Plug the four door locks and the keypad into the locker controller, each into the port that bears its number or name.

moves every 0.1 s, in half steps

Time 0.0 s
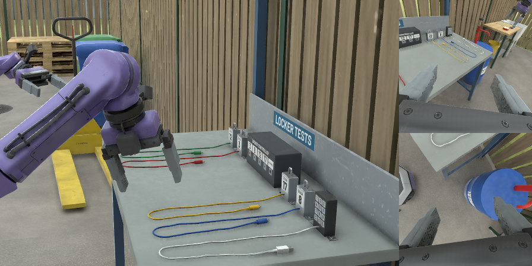C516 R478593484526594521596477485094e400591452 L384587675576527440438501422094e263584682

hold
B503500503
B512500512
B525501524
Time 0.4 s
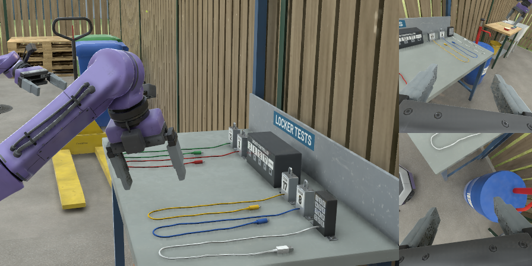C516 R482592489526594522596476487094e402591454 L383586677577527442440501420094e263584682

R507502507 B538501536
R510504512 L508506512 B548502544
R508502512 B555502551
B560503557
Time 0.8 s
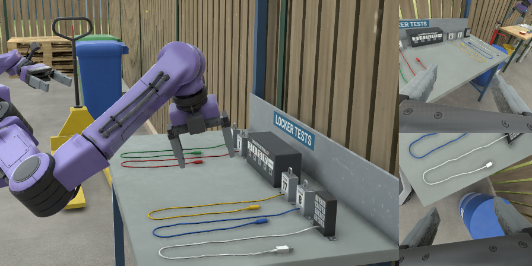C516 R508593526522594525597477500094e430591477 L384587699584527453451501413094e263584686

L496500500 B564504560
B565504561
B562503557
B557503552
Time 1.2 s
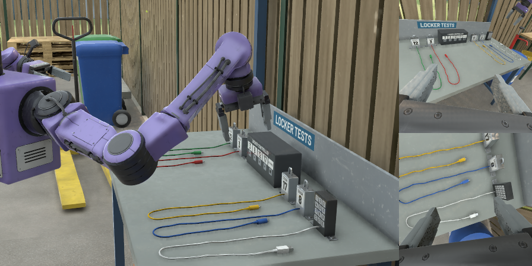C516 R531593578518594528596477518094e464590516 L379587726591527469468500405094e262584691

B550503548
B542502539
B531501527
R497498492 L500498496 B518501515
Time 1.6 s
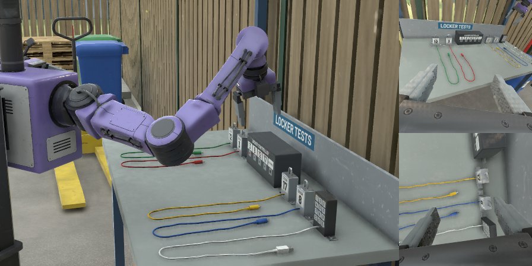C516 R541593611515594530593477528094e483590545 L373587742594527479478500402094e261584694

B507501505
B503501493
B506500480
B512500467
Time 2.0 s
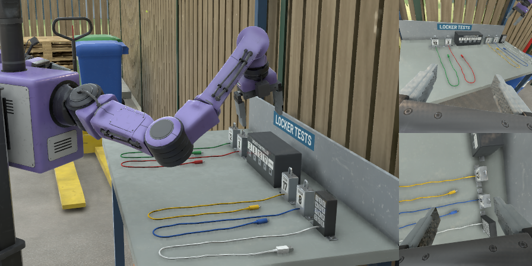C516 R541592605516594530594476525094e483591546 L378587742593527476475501403094e264584699

R505502504 L507502507 B518500455
L509504506 B522500444
R503502498 B525499434
R500500493 L502498496 B527499426
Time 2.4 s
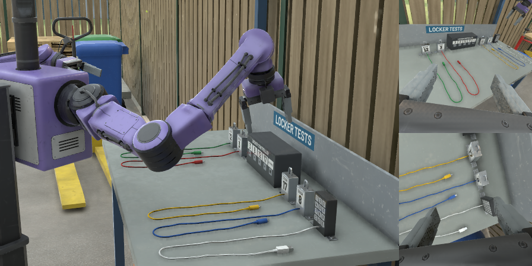C516 R544593586520594527597477509094e477591536 L406587747588527461459501409094e284584721

L502498496 B528498421
B529498419
R500502500 B530498419
B529498422
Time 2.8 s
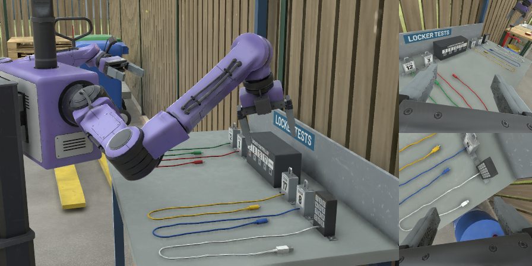C516 R541593556526594521596477487094e465591523 L444587745577527442440501420094e318583747

B527498424
L498498497 B525498431
B522498440
R500498500 B519499451
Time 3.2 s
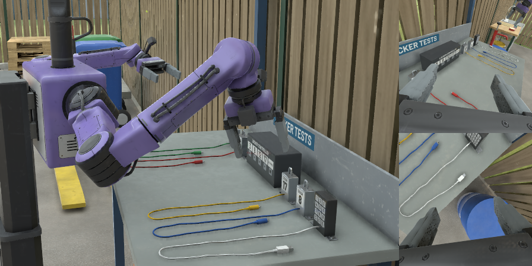C516 R533593532529594516592477468094e451591514 L475587736564527428425501434094e353583763

R499498503 B514499464
L497500502 B509499477
R499498503 B504499489
L492498503
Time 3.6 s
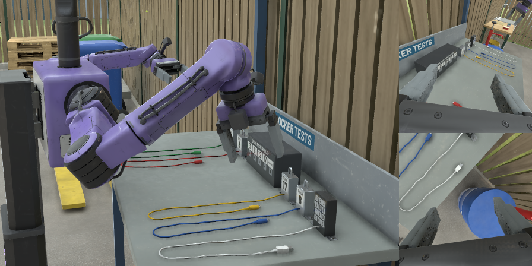C516 R530593525530594514590477463094e446591512 L484587732559527424421501438094e368583767

R499498503
hold
R501500502
hold
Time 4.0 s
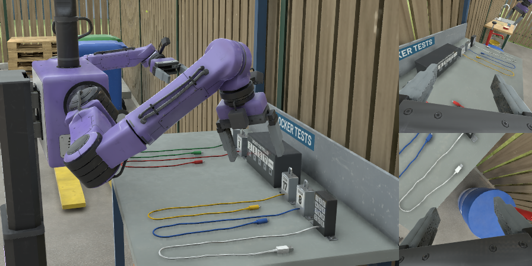C516 R531593525530594514590477463094e446591512 L483587733560527424421501438094e367584767

hold
hold
R500506512498504501460 L505512497497496499460 B500500500
R504514528498510504460 L515528493493490500460
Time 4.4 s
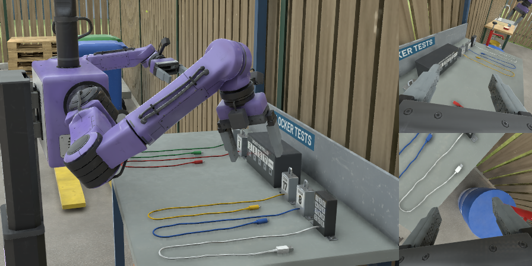C516 R530593526530594514590477462073e446591512 L483588732561526425422500437070e367584767

R508530557495520508463 L531558482488482500466
R511544583493528512500 L546582475482472502500
R510554603493534512500 L553600468482466505500
R509558613492538510500 L555608464482460509500
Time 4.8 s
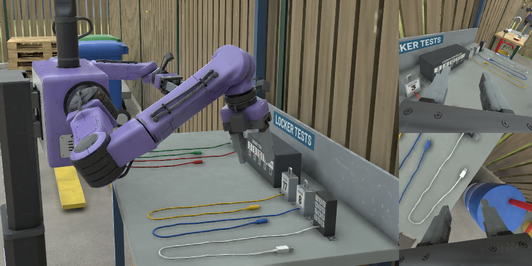C516 R532599537527596507585480451052e449591512 L489599729569521431430494428052e367584767

R507558617494538506500 L551608460489458516500
R504560617497538502500 L542604458495456522500
R503560615500536500500 L532592461501456528500
R500560612503534498500 L521580463505458530500
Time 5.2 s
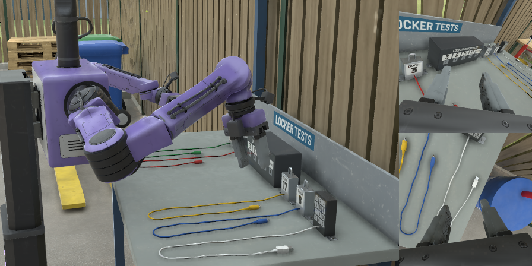C516 R533610559525597497571480433052e455588514 L498617721582528450453483413052e373579769

R499562610506530494500 L512566466508460531500
R498562608511528491500 L505558471512462533500
R496566608514526489500 L499554477513464535500
R497568606517526486500 L493550481514464536500e595382467
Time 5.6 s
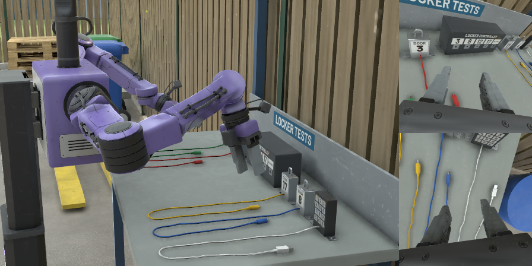C516 R532621577529596497558480421052e462585516 L499627717584546470476482405052e385564768

R496570605521524484500 L486548483514466536500e597388454
R495572603524524482500 L482546483514466536500e600394441
R494574601529520482500 L479544485514466536500e600398426
R494574597530518480500 L477542486514466536500e600406414
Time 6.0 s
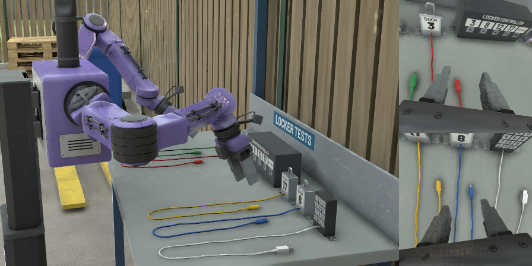C516 R532631592537593503546485413052e467582518 L496634714578562487496485401052e401546760

R496572590533516481500 L474542486512468537500e594416406
R497566580533514481500 L474542486512468537500
R498554563529510486500 L474542488511468536500
R498538544521506489500 L474540488510470534500
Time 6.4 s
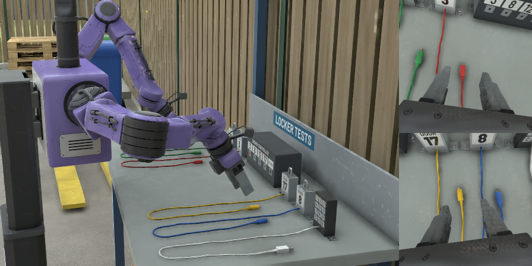C516 R531643606547587516537497407052e472580521 L492641712562578508519494402052e417534744

L476532492507476526500
R498508511 L483522492506484520500
L489512498
L494506499
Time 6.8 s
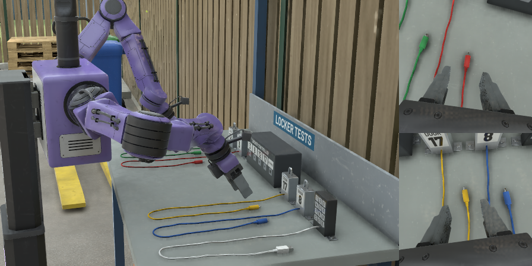C516 R531645608549585519536500407052e473580522 L489645711552584515528500404052e424530735

hold
hold
hold
R506508501500500500475
R509518503
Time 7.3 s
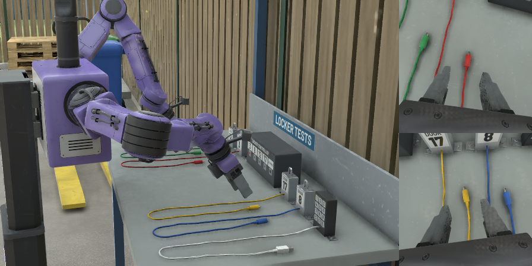C516 R531645608549585519536500407050e473580522 L489645711552584515528500404052e424530734

R520534509
R528548513 L500500500
R532552513501500502500
R529550512
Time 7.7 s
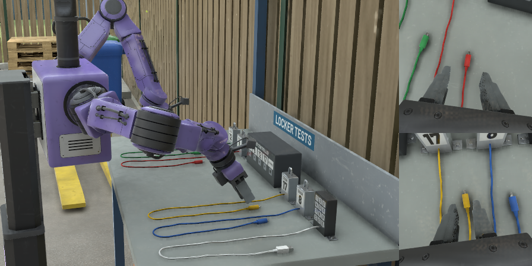C516 R535652610549585519536500407027e478578526 L489645711552584515528500404052e424530734

R523540509
R516528506
R508516505
hold
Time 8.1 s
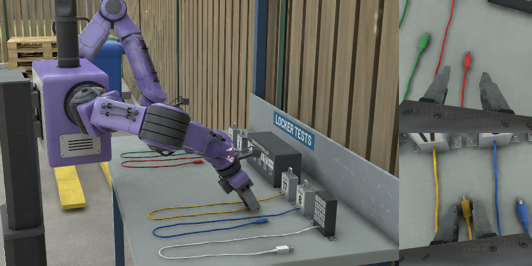C516 R538658611549585519536500407027e482578529 L489645711552584515528500404052e424530734

hold
R500500500
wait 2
R500500500500500500473
hold
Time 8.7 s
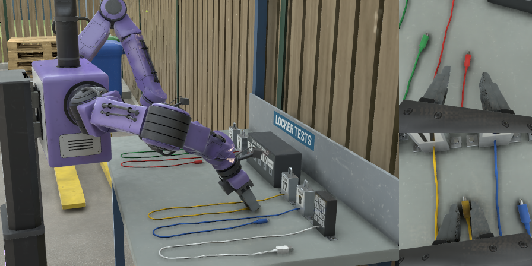C516 R538658611549585519536500407012e482578529 L489645711552584515528500404052e424530734

hold
hold
R500494500
R500482500
R499460510500502500500
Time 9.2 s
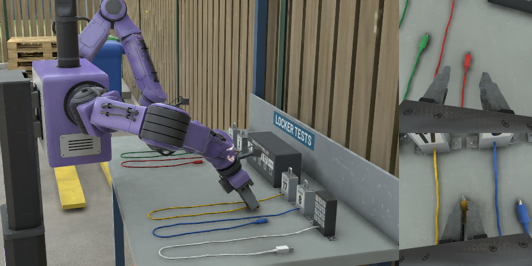C516 R538656611549585519536500407011e482578529 L489645711552584515528500404052e424530734

R499434524500504500500
R499430553500506500500
R497444588500506500500e556464561
R494468613500508500500e577464593
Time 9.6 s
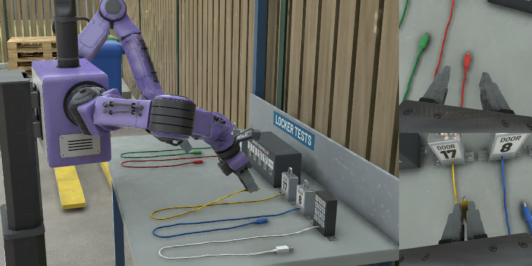C516 R538647618549585518534501406011e486573533 L489645710552584515528500404052e424530734

R495486629500508500500
R496496634500508500500
R494500635500506500500
R493500633500506500500
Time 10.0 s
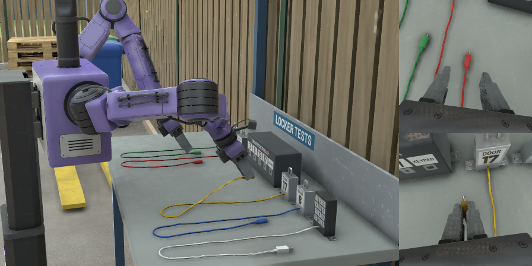C516 R537645640550585515529500404011e499569553 L489645711552584515528500404052e424530734

R493502633502506499500
R495502629502508499500
R496502624
R504502602503506501500
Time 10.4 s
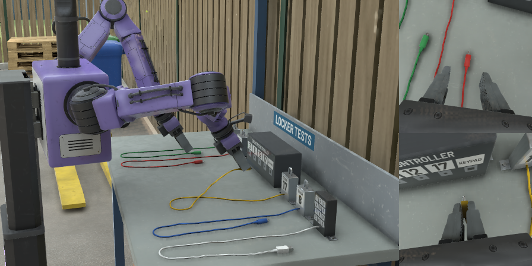C516 R536646663551585513525500403011e505568576 L489645711552584515528500404052e424530734

R514504570
R519504537
hold
R507500503500500500500
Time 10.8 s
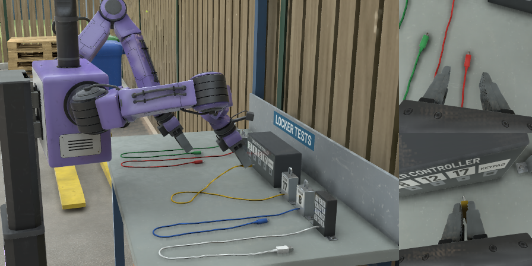C516 R538646670551585513524501403011e505570585 L489645711552584515528500404052e424530734

hold
R500500500
hold
R503502501
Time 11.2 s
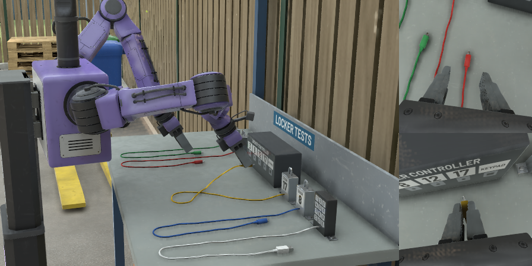C516 R539646670551585513524501403011e505570585 L489645711552584515528500404052e424530734

R513504501
R525508503
R540508503
R547508506
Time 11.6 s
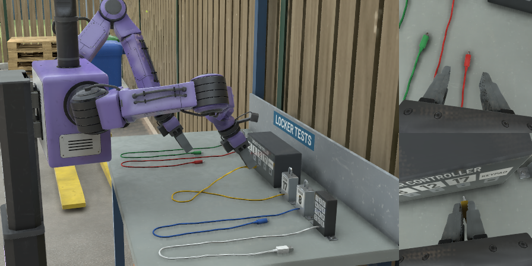C516 R543648671550585513524501403011e506571586 L489645711552584515528500404052e424530734

R548506507501500497500
R540504507
R533500507501500494500
R529500508
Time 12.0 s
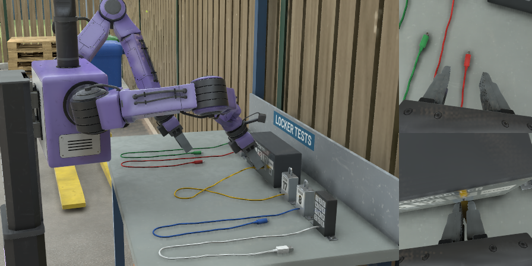C516 R548648672551585513524500403011e506573587 L489645710552584515528500404052e424530734

R526500507
R523500506
hold
hold
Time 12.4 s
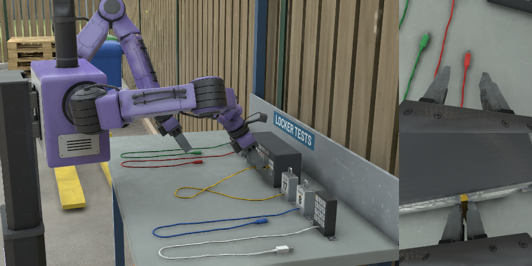C516 R549648672551585513524500403011e506573588 L488645710552584515528500404052e424530734

hold
R517500504 L511510502498500501475
R515500505 L519520504
R512500504 L532536505
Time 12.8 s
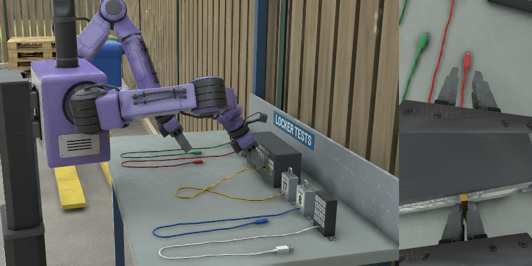C516 R549648672551585513524500403011e506573588 L489646710552584515528500404027e425531734

R507500503501500497500 L542550506
R504500502502500499500 L545554507
R501500502 L540552507
R498500501 L529542508e536532496
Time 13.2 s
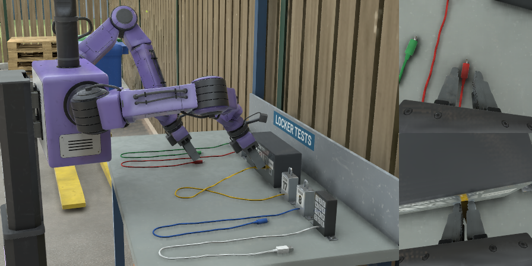C516 R549648672551585513524500403011e506573588 L497655712551585515528500404027e433538735

R498500501500500500500 L519530507e525522494
L510516505e514512496
Le506508498
hold
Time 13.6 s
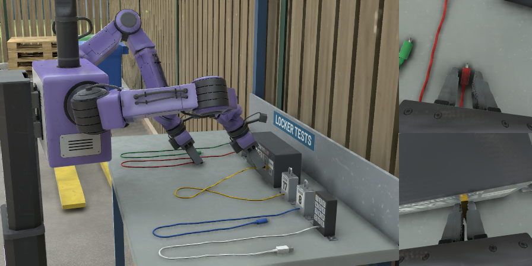C516 R549648672551585513524500403011e506573588 L498658712551585515528500404027e436541735

L500500500
hold
hold
R497500499500498500516 L500500500500500500473
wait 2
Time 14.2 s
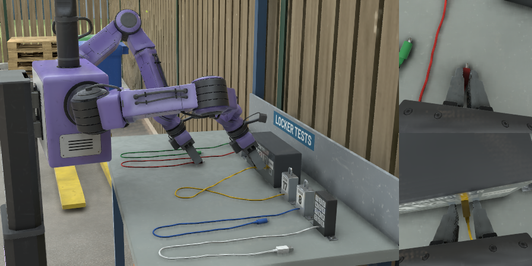C516 R549648672551585513524500403027e506573587 L499658712551585515528500404012e436541735

R500498500
R497492499 L500496500
R489482498 L500488500
R475464487 L503470498
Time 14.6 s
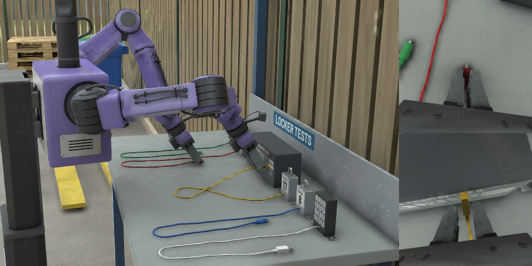C516 R549647672551585513525500403027e506572587 L499657712551585515528500404011e436540735

R462442470 L509452496500502500500
R458440442 L526442493
R462456408500498500500 L549440487
R471480381 L576452482500502500500
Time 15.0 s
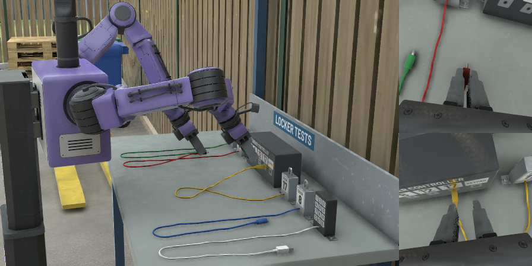C516 R542638662552585514525500403027e504566577 L504648712552585514527500404011e433535731

R478500367500496500500 L595472477500504500500
R484510361500494500500 L605488475
R484514361 L605498475500504500500
R484514361498494501500 L599502479
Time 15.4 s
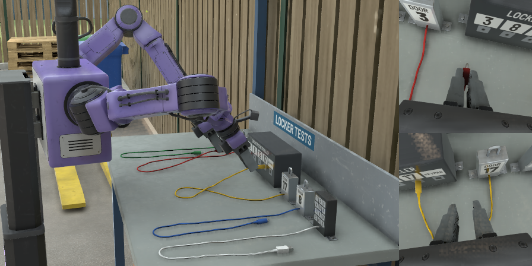C516 R539639639551584515528501404027e499566555 L521646708551585513525500403011e439536724

R484512361498494501500 L587508484499502498500e544542479
R484514361500494500500 L569512493499502498500e536540486
R484514361500494500500 L549514499
R482514362500494500500 L530510502
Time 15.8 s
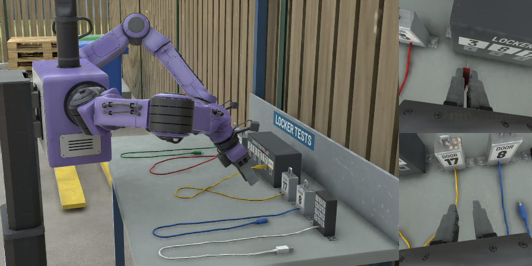C516 R537641616551584517531501405027e485572532 L532648706552585512524499403011e446543721

R483514363499494498500
R483514366499494498500
R485514369
R487512387498496501500
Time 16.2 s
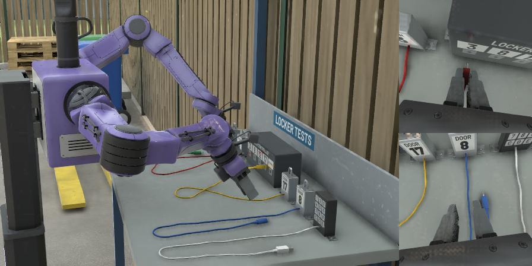C516 R535643594551584519535501406027e462586516 L533648707552585512524499403011e447545721

R491510416e407548474
R494506447498498501500e441526486
R497504473e472508494
hold
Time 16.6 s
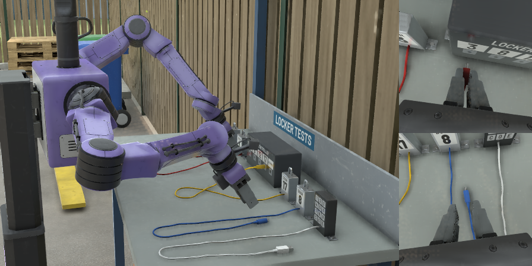C516 R534644585550584520536500407027e450593513 L533648707552585513524499403011e446545721

hold
L500500500
hold
L503500501
L510500501
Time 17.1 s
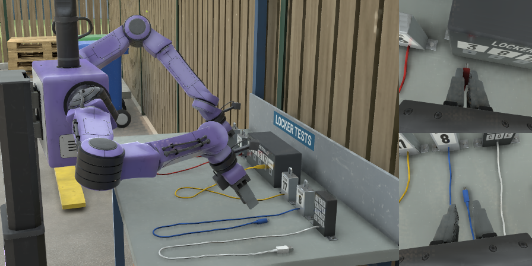C516 R534644585550584519536500407027e450593513 L533648707552585513524499403011e447545721

L518500503
L528500506
L533500507
L534500509501500497500
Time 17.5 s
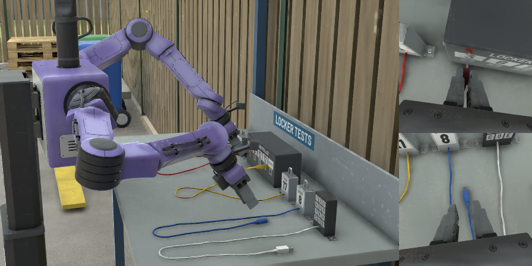C516 R534644585550584519536500407027e450593513 L538648707552585512524499403011e448547722

L531500508
L528500506501500494500
R502500499 L528500506
L528500506
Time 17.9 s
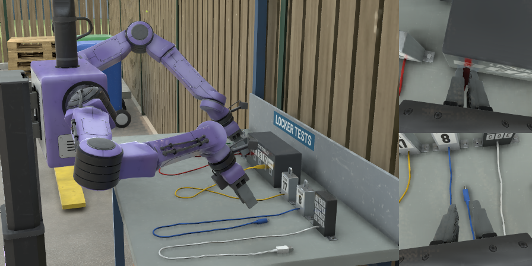C516 R533644585550584519536500407027e450593513 L540648708553584513525500403012e449550722

R504502500500500500500
hold
hold
R506504501
hold
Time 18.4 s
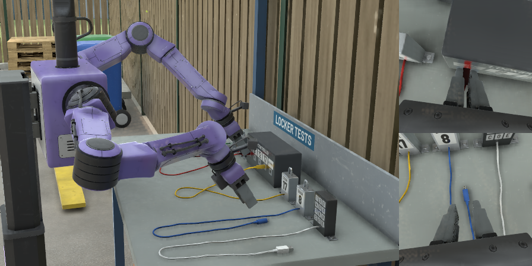C516 R533644585551584519536500407027e449593513 L540648708552584513525500403011e449551722

R508508502 L517500504
R512514504
R519530507 L514500503
R528548510500498500500 L510500501501502497500
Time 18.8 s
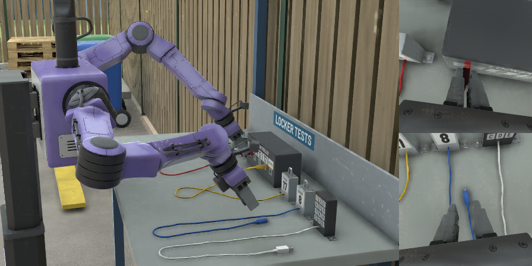C516 R535646586551584519536500407027e451592513 L540648708552584513525500403011e449550722

R535558513 L507500500
R535560513 L502500499
R529550512 L499500498500500500500
R522536508
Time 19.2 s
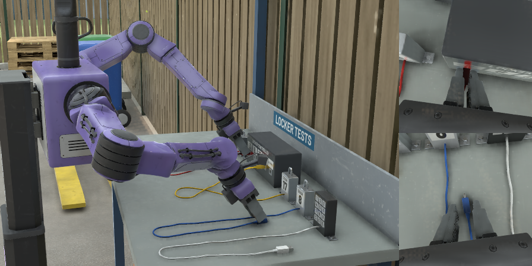C516 R540656588550584520536500407027e459589515 L540648708552584513524500403011e449550722

R512522504
hold
hold
R500502500
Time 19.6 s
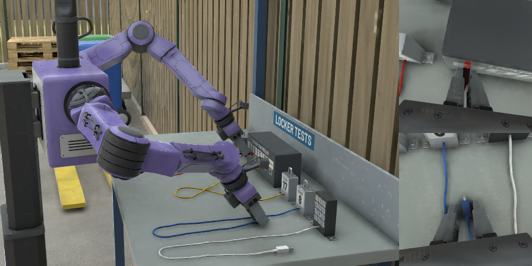C516 R541658588550584520536500407027e461588516 L540648708552584513525500403011e449550722

hold
hold
R500500500500500500473 L496500498500500500515
hold
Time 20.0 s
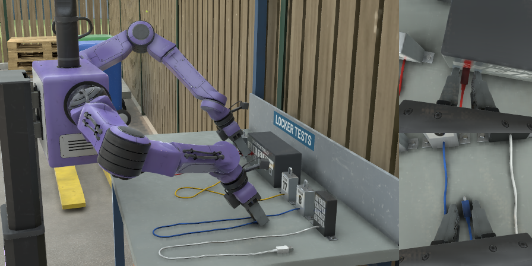C516 R541658588550584520536500407012e462587516 L540648708552584513525500403026e449550722

hold
hold
R500496500 L500498500
R500484500 L493488500
R501466502 L482472497
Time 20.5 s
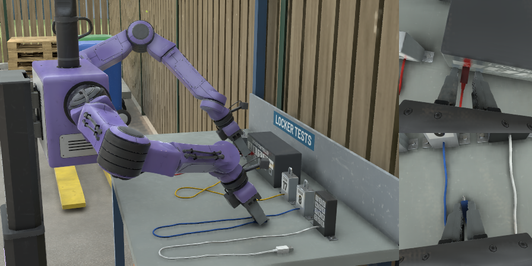C516 R541657588550584520536500407011e461588516 L540648708552584513525500403026e449549722

R499436513500502500500 L454450503
R497412528500504500500 L428438513
R495414565500504500500 L405452537500504500500e427424530
R491436601500504500500 L389478560500506500500
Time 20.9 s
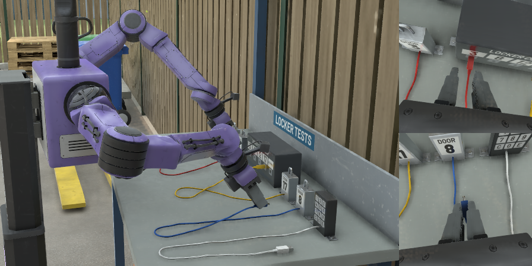C516 R541645592551584519535500406011e462586516 L530639710553584513524500403026e441539725

R490466628500504500500 L382502576498510501500
R488486641500504500500 L381516584498510501500
R489496645500504500500 L379522585499510503500
R487498646 L379522585501510502500
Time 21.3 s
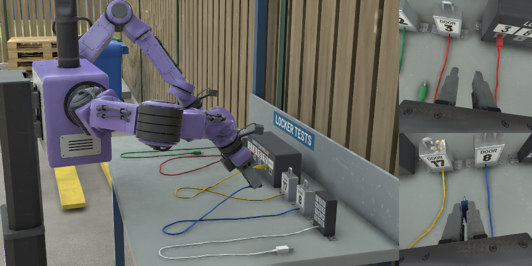C516 R540641614551584517532500405011e482573529 L511640723554584510519500402026e427532734

R486498645500504500500e601452627 L381522581501510502500
R486498647 L390520573500510500500
R486500647502504499500 L412518559
R487500646 L438514540498506501500
